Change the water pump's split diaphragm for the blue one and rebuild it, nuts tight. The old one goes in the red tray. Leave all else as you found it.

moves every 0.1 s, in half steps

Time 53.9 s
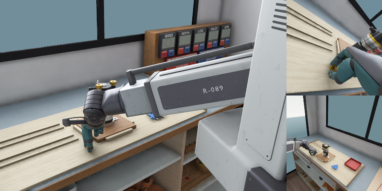C522 R458634467500600500471500596017t515531622i523562622m506564622r492528564l483531556e492575434

hold
Rt501506499i500498500m500496499r500500499
Rt500501500i500499500m500499500r500500499l500500501
Rt500499500i500501500m500501500r499500500l500500499
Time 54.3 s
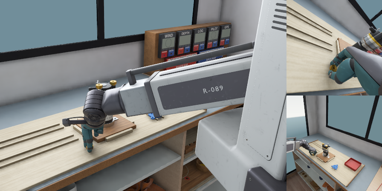C522 R458634467500600500471500596018t515531622i524563622m506565623r492528565l483531556e492575434

Rr499500500l501500500
R501498502t500499500i500501500m500501500r500500499l501500500
R501490502t500498500i500501500m500501500r501500500l500500501
R501478502t500495500i500504500m500504500
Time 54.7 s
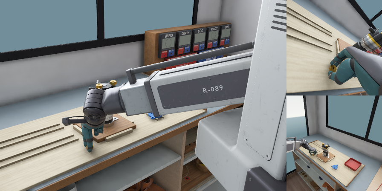C522 R458633467500600500470500596021t515529622i524564622m506567623r492528565l483531556e492574434

R502464503500504500500t500496500i500503500
R501448504500514500500i500503500r499500503l500500502
R501436504500524500500i500502500r499500505l500500508
R500424507500534500500t500499500i500503500m500501500r499502509l500499508
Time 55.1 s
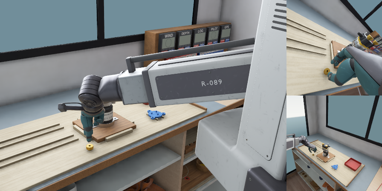C522 R458621467500600500483500598028t515526622i524568622m506570623r492528569l483531560e490566434

R503414510500544500500l500500506
R503410515500554500500r500501503
R503410518500560500500r500501503l500501503
R502414523502562499500r500501503
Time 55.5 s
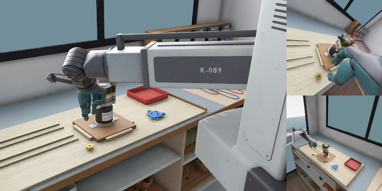C522 R459602470499600500522501598030t515525622i524570622m506571623r492530575l483531565e482551435

R504416529502564499500
R507418537500564500500r500501502l500501505
R508424546499564498500
R509430557499564498500l500501502
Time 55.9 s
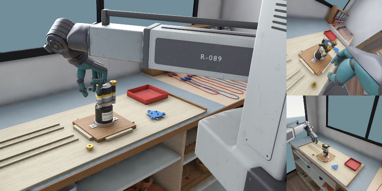C522 R460586477500600500563500578030t515525622i524570622m506571623r492531578l482532570e470537444

R509440567499562498500l500501501
R511458581500556500500
R513480589502552499500
R511508583502542499500l500500501
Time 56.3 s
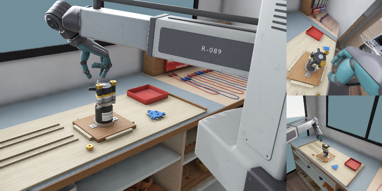C522 R462578494500600500589500546030t515525622i524570622m506571623r492532578l482532570e462529464

R510532569500528500500
R507544540500514500500
R503544515
R501536502
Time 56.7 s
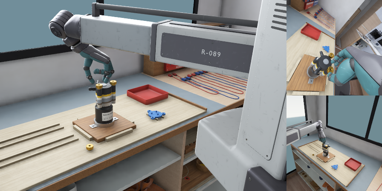C522 R463587501500600500593500537030t515525622i524570622m506571623r492532578l482532570e460536475

R501524502500500500500
R501516502
R501510502
hold
